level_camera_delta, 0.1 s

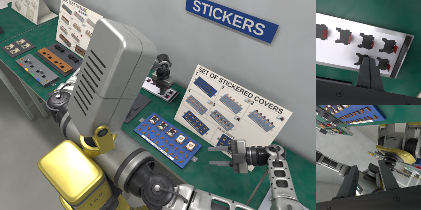R 198 743 384, -92 35 19, 8 61 -79, 39. L 25 873 835, 0 100 0, 79 0 -61, 0. Base. Camera 899, 0 76 65, 100 0 0

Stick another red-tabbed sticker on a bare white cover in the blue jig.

R500500500 L499499500 B500500500
